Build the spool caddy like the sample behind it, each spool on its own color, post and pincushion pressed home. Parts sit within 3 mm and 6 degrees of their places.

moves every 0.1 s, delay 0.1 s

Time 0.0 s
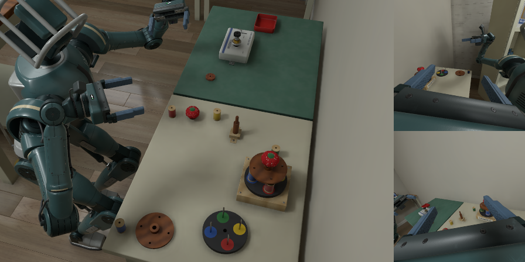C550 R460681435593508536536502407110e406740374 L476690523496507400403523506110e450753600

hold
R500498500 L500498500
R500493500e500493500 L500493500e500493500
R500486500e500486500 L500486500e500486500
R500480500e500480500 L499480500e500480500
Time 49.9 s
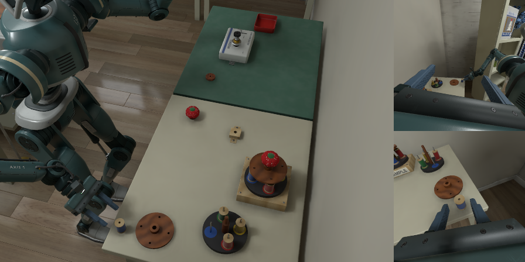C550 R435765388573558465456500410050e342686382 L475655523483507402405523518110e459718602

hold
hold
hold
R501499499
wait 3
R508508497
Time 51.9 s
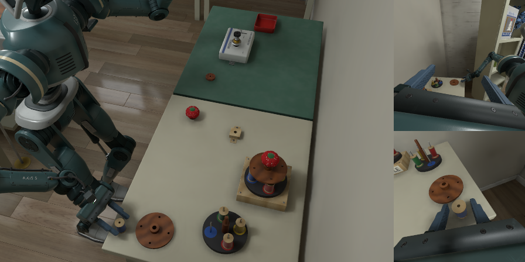C550 R442772385573558464456500410050e346696381 L475655523483507402405523518110e459718602

hold
hold
R500500500500499500460
R500500500500499500460
R500500499500500500460
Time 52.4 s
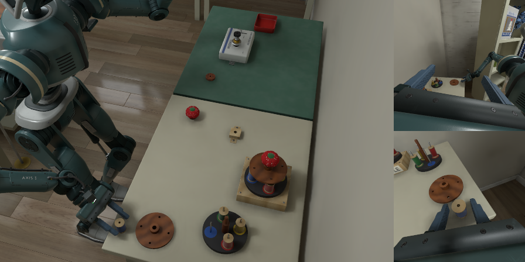C550 R442772385574558465457500410043e346695381 L475655523483507402405523518110e459718602

R500501500500500500461
hold
hold
R501495500
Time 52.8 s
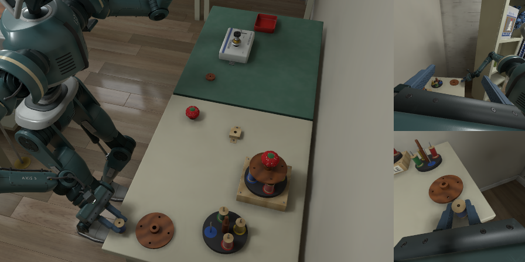C550 R442772384574558465457500410028e346695381 L475655523483507402405523518110e459718602

R504485500501500500500
R516477499
R532477498
R546481497
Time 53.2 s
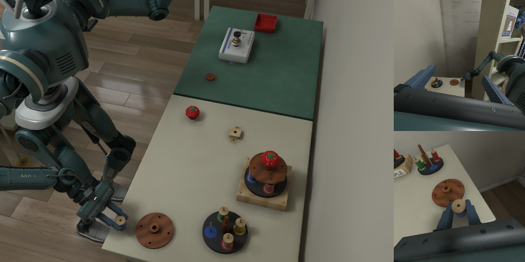C550 R447766384574558465457501410028e347696381 L475655523483507402405523518110e459718602

R551483497
R552484497e535528500
R551484497e537522501
R552484497
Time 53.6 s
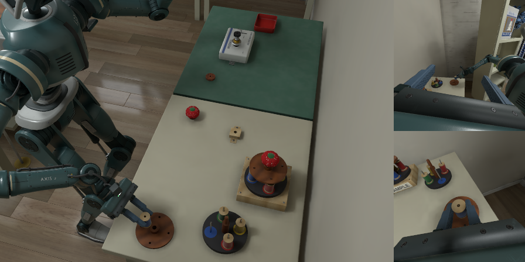C550 R466760383574558465457501410028e357705380 L475655523483507402405523518110e459718602

R551485497
R551485497
R551485497
R551485497
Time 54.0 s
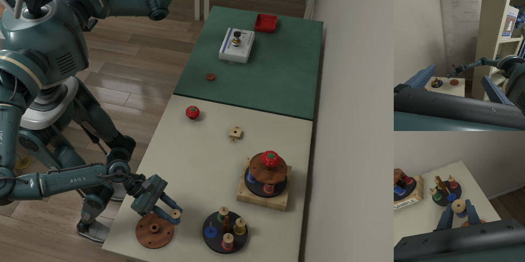C550 R491752381574558466457501410028e380714384 L475655523483507402405523518110e459718602

R550485496499501500500
R540493497
R523506498
R509512499
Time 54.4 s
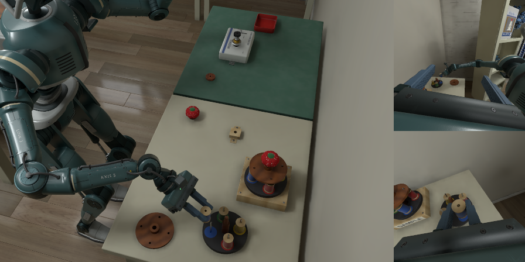C550 R510748380574558465457500410028e396715390 L475655523483507402404523518110e459718602

hold
hold
hold
hold
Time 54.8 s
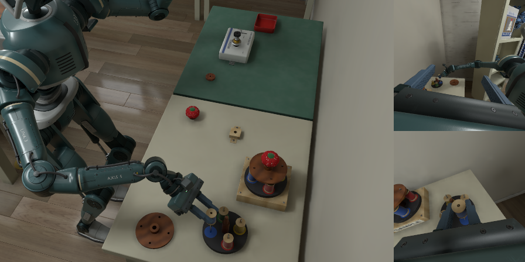C550 R511750380574558465457500410028e397716391 L475655523483507402405523518110e459718602

R500505499500500499500
R501509499
R501510499
R500510500
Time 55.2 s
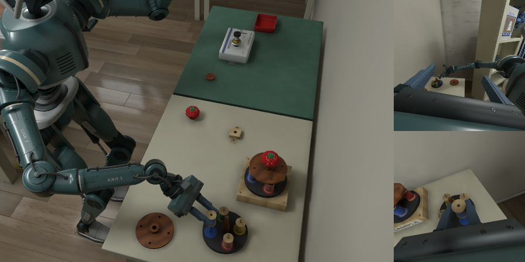C550 R512753380574557465457501410028e396717391 L475655523483507402405523518110e459718602

R499517500
R500525500
R501529500
R500529500
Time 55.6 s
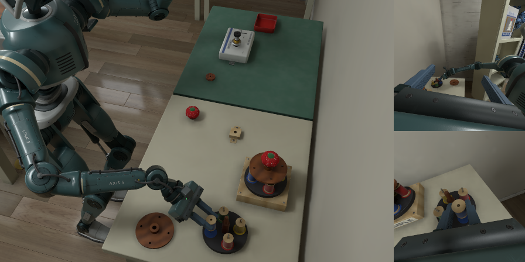C550 R512761380574557465457501410028e397720392 L475655523483507402405523518110e459718602

R500522500
R500514500
hold
R499502500
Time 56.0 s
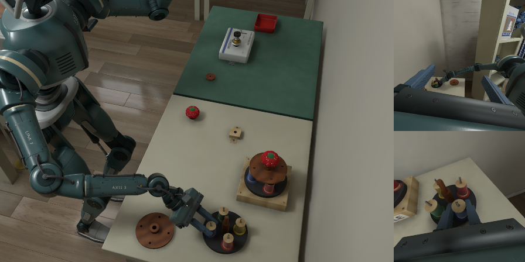C550 R512769380574557465457501410028e397724395 L475655523483507402405523518110e459718602

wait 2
R500502500501500500514
hold
R500501500500500501500
hold
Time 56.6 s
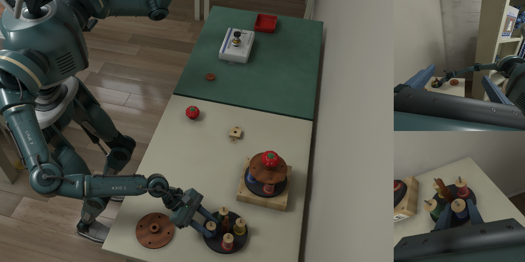C550 R512770380574557465457501410040e397724395 L475655523483507402405523518110e459718602

hold
R500500500
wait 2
R492493503
R484486507500500500514
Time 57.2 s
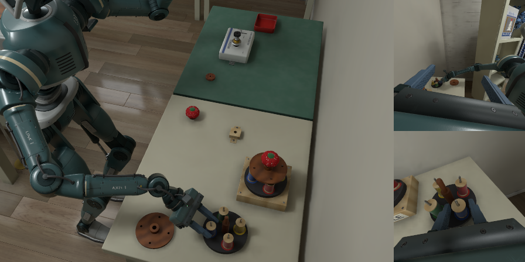C550 R512770380574557465457501410042e397724395 L475655523483507402405523518110e459718602

R475483509
R469485510500501499500
R460492508500505499500
R452500507499509499500
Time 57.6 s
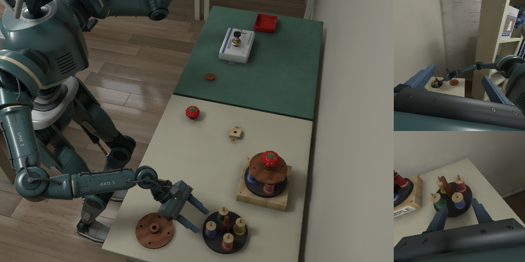C550 R502763384574557464456501410056e388721389 L475655523483507402405523518110e459718602

R448506505499510499500
R447509504499510499500
R447511504499510499500
R449510504500510499500
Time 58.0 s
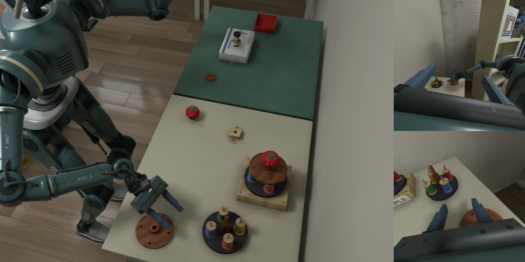C550 R480765386569555454445500417056e373720385 L475655523483507402405523518110e459718602

R460508503500508499500
R473506501499505500500
R486504500500503500500
R496502500500501500500
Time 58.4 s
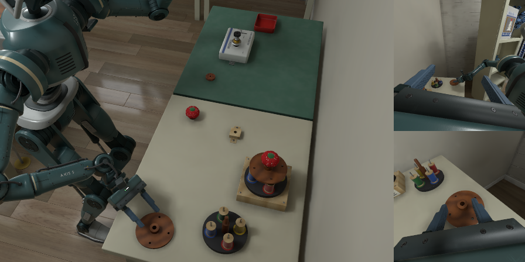C550 R463768388565554446436500423056e363718383 L475655523483507402405523518110e459718602

hold
hold
R507507495
R513515490
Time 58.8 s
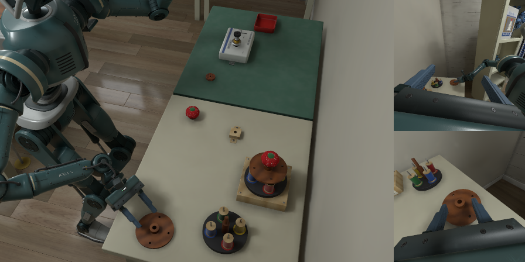C550 R462768388564554445435500424056e364718384 L475655523483507402405523518110e459718602

R515518488500500501500
R513515489
R508509494
hold
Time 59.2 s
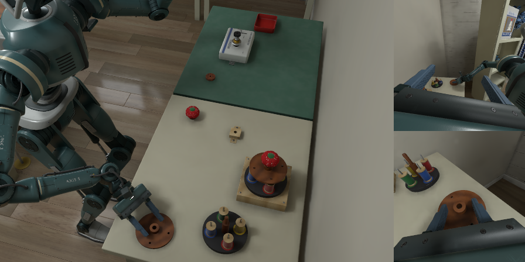C550 R467775383563555445435500424056e367722385 L475655523483507402404523518110e459718602

hold
hold
R500500500500500500460
R500500500500500500460
R500500500500500500460
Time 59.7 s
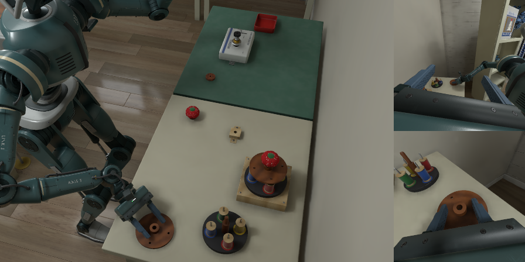C550 R468776383564554445435500424052e367722385 L475655523483507402405523518110e459718602

R500500500500500500460
R500500500500500500466
hold
R501493500
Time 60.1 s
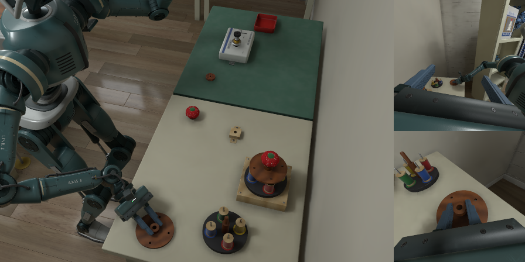C550 R468776383564554445435500424029e367722385 L475655523483507402405523518110e459718602

R503482499
R511470499500499500500
R525462500500495500500
R536459500500492500500
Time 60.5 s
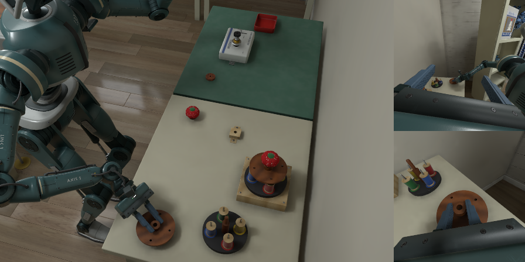C550 R470769383564555446435500424029e368720384 L475655523483507402405523518110e459718602

R540459499500492500500
R542462499500492500500
R546465500500491499500
R550472499500490499500
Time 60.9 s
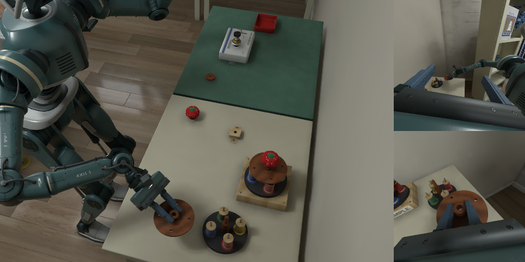C550 R489750382570555455446500416029e381717385 L475655523483507402405523518110e459718602

R553481499500489499500
R555491499500488500500
R556500499500488500500
R545508500500491499500
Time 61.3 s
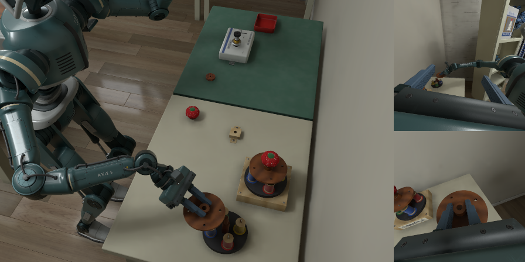C550 R510743381576555466459500409029e393716389 L475655523483507402405523518110e459718602

R526516500500495499500
R510517500
hold
hold
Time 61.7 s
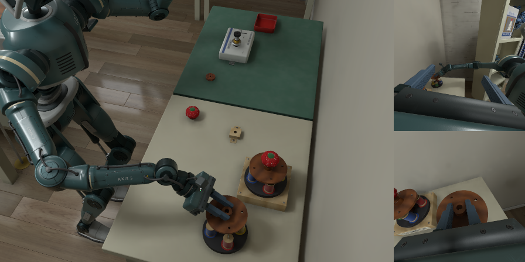C550 R523747381580554473467501406029e404717395 L475655523483507402405523518110e459718602

hold
hold
R500505500
R500509500
R501510500499499500500
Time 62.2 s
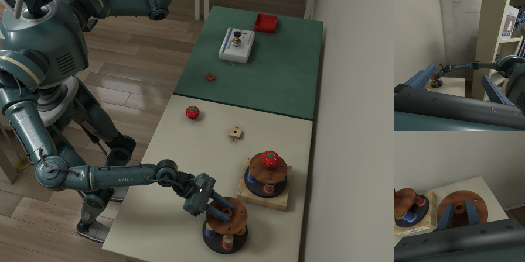C550 R523749381580554473467501406029e404718396 L475655523483507402405523518110e459718602

R500510500
R500512500500500500500
R500514500
R500513500
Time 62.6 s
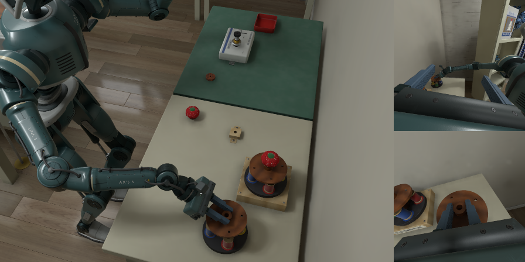C550 R523753381580554473468500405029e404719396 L475655523483507402405523518110e459718602

R500510500
R500508500
R500508500
hold
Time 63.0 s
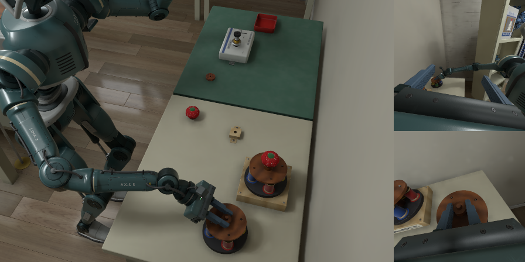C550 R523759381580554473467500405029e405721397 L475655523483507402405523518110e459718602

hold
hold
R500502500500500501515
hold
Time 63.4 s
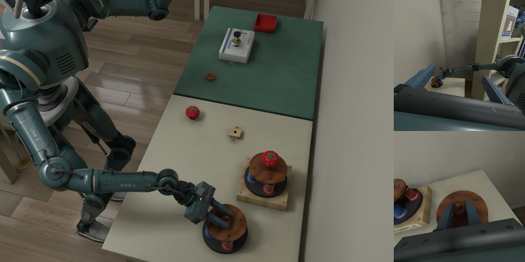C550 R523759381580554473468500405029e405721398 L475655523483507402405523518110e459718602

hold
hold
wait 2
R492494503
R484487507500500500538
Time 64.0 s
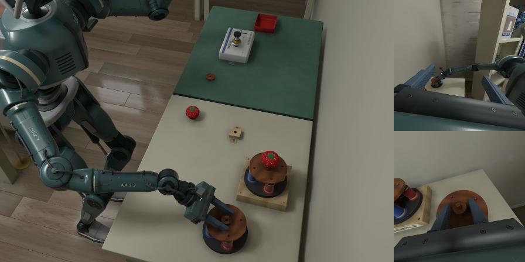C550 R523759381580554473468500405044e405721398 L475655523483507402405523518110e459718602

R479481512
R478481519500499500500
R481484532500496500500
R484488543500494500500
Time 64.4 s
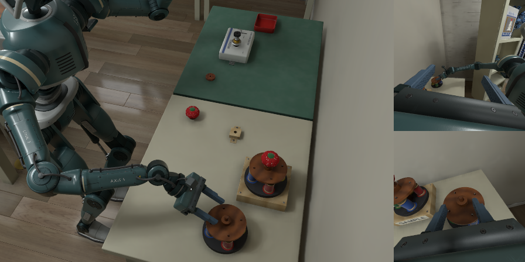C550 R515753387580554473468500405064e397720392 L475655523483507402405523518110e459718602

R487490550500493500500
R489493553500492500500
R490495555501492500500
R490496554501492500500
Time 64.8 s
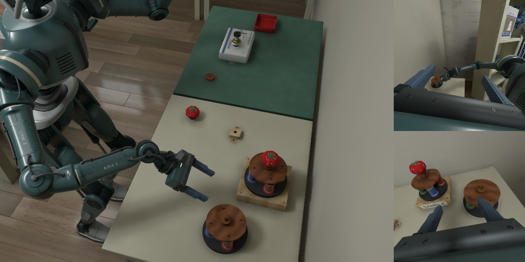C550 R509748407582554481478500403082e393721391 L475655523483507402405523518110e459718602

R490497554500492500500
R490500553500493500500
R490502554500493500500
R490505553500493500500
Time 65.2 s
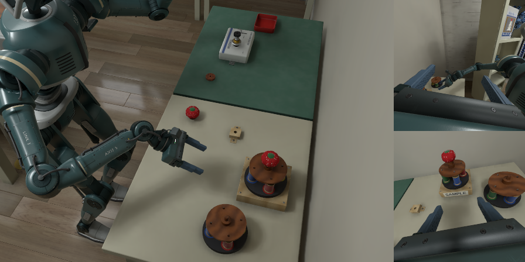C550 R504747431584554491489500401082e396723394 L475655523483507402405523518110e459718602

R490508553500492501500
R490510553500492500500
R489512553500492500500
R489514552500492500500
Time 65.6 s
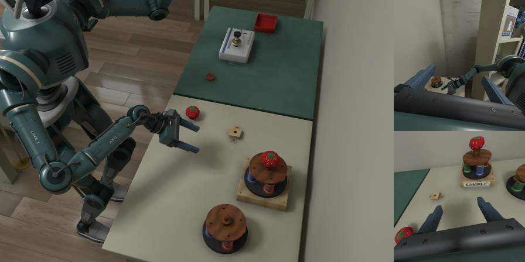C550 R500750454584554500500500400082e402729400 L475655523483507402405523518110e459718602

R490516551500492500500
R490517551500493500500
R490518550500493500500
R490519550500493500500
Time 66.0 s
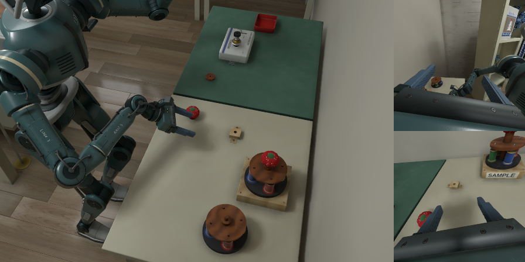C550 R495757479584554510512500401082e408737412 L475655523483507402405523518110e459718602

R490519549500493500500
R490519547501493501500
R492514536501495500500
R494509524500496500500
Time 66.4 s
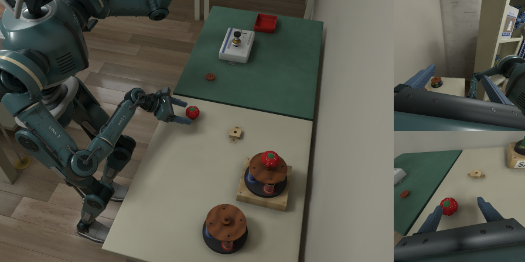C550 R491765497582554518521500402082e411742421 L475655523483507402405523518110e459718602

R497505511
hold
R500500500
R500500500
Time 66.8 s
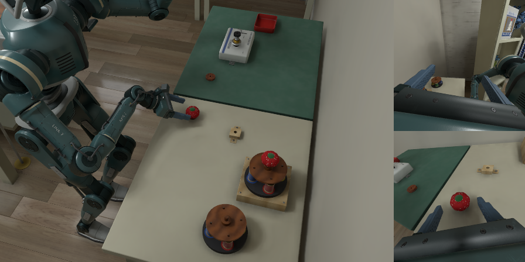C550 R490767504581554521525500403082e412743425 L475655523483507402405523518110e459718602

R502501500
R509507502
R516514504
R518517505
R517515504
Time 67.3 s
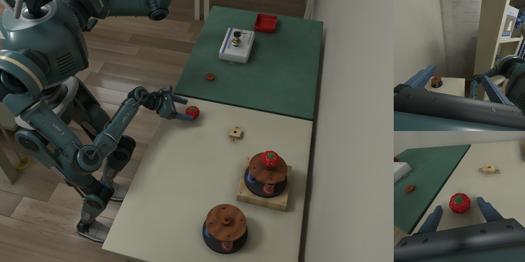C550 R493770504581554521525500403082e413743427 L475655523483507402405523518110e459718602

R510508503
hold
R500500500
hold
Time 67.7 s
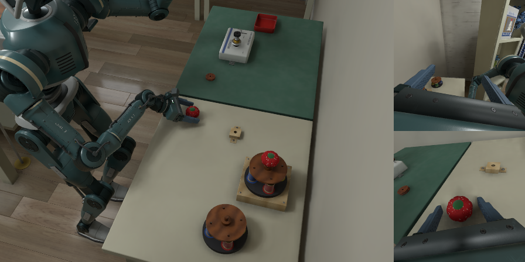C550 R498774506581554521525500403082e415744430 L475655523483507402405523518110e459718602

R500501499500501500460
R500500499500501500460e497504501
R500500500500500500460
R500500501500499500460
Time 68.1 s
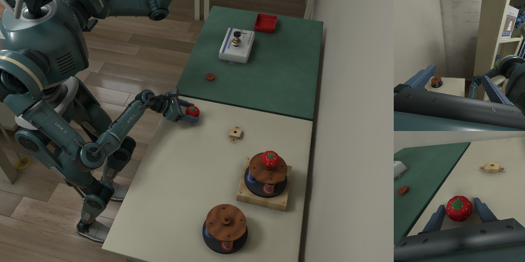C550 R498774505582554520524500403063e414744430 L475655523483507402405523518110e459718602

R500500500500500500460
R500500500500500500490
R500498500500500500490
R500489497500500500490
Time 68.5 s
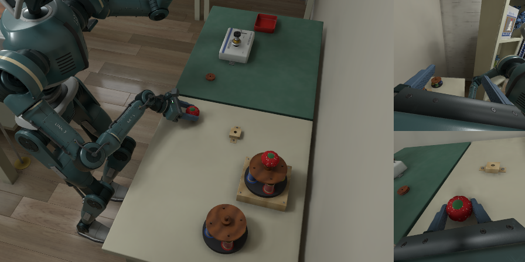C550 R498774506581554521525500403054e414745430 L475655523483507402405523518110e459718602

R502479490500501500500
R506478473500504500500
R510483455500507500500
R512486446500508500500
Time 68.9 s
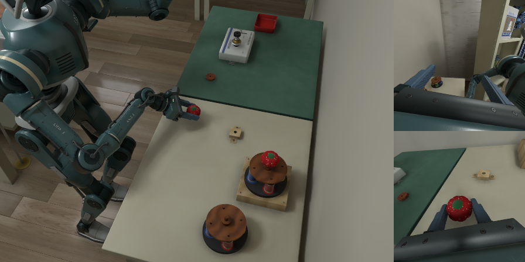C550 R500766494582554516519500402053e414740423 L475655523483507402405523518110e459718602

R512487444500508500500
R512488444500508499500
R512489444500508500500
R513489444500508500500
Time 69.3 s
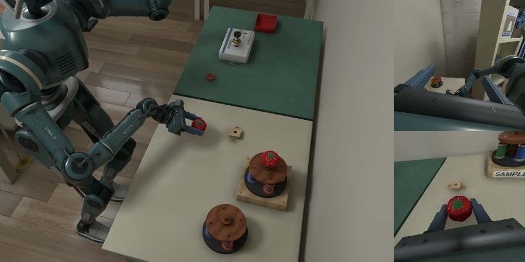C550 R505761470584554507507501400053e409735411 L475655523483507402405523518110e459718602

R513488444500508500500
R512488444500508500500
R511488444500508500500
R511488444500508500500
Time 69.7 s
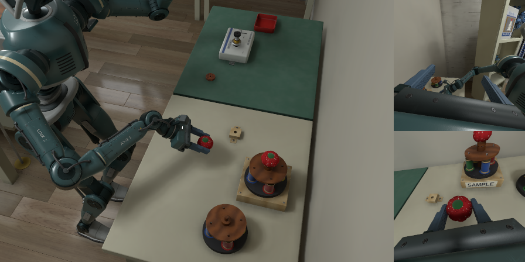C550 R510756449584554498497501400053e406730404 L475655523483507402405523518110e459718602

R511489444500508500500
R512488444500508499500
R511489444499508500500
R511488444500508500500e496490493
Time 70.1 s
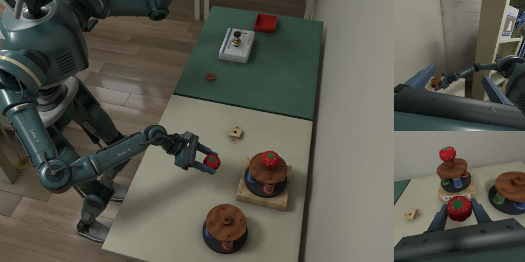C550 R515751422583554487484500401053e402722396 L475655523483507402405523518110e459718602

R511488444500508500500e498491495
R511489444500508500500
R511488444500508500500
R511489445500508500500
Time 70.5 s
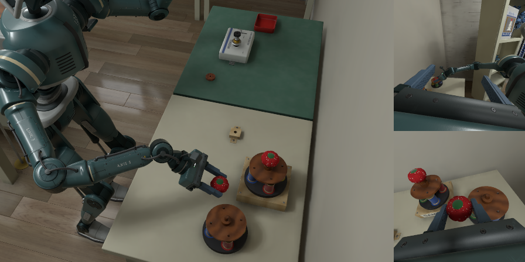C550 R520746397581554477472501404053e402718394 L475655523483507402405523518110e459718602

R510491449499507500500
R507501465499505500500
R503510482500503500500
R501511494
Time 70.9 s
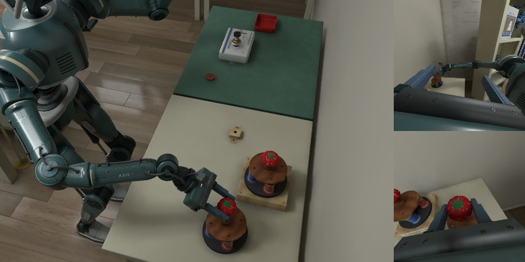C550 R523745382579554471465500406053e405715395 L475655523483507402404523518110e459718602

hold
hold
hold
hold
R501504500
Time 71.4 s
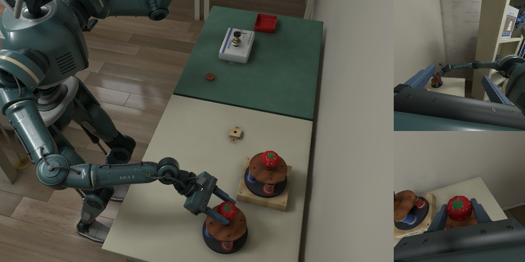C550 R523747381579554471465500406053e405716395 L475655523483507402405523518110e459718602

R501508500
R501509500500500499500
R500508500
R500508500
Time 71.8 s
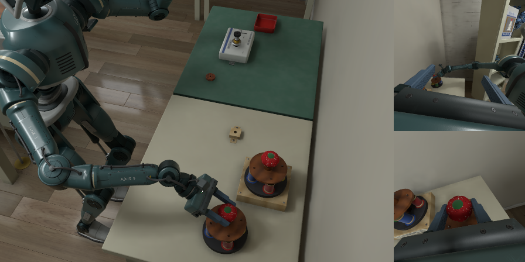C550 R524750381579553471465501406053e405717396 L475655523483507402405523518110e459718602

R500509500
R500505500
hold
hold
R500506500
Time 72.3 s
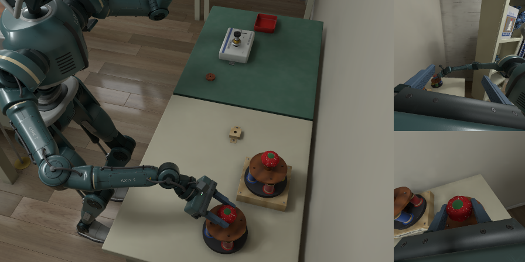C550 R524752381579553471465501406053e405718397 L475655523483507402405523518110e459718602

R500510500
R500515500
R500518499
R500519500
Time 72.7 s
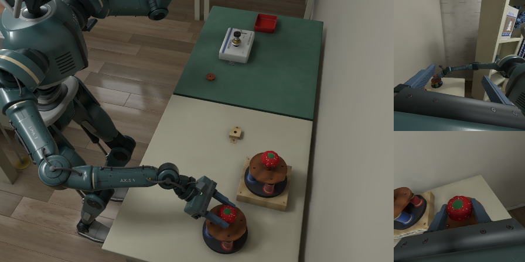C550 R524752381580551470465501406054e405719397 L474655523483506402405524518110e459718602

R500518500501500503500
hold
hold
R500522499
R500525499
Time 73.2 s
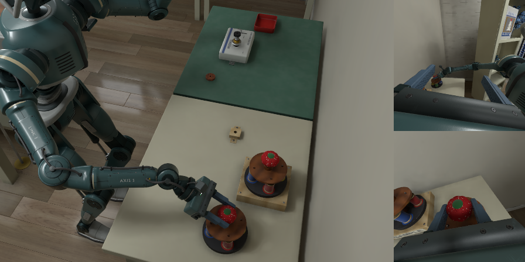C550 R524752381581551470465500406053e405719397 L474655523483506402405524518110e459718602

R500528499
R500531500
hold
hold
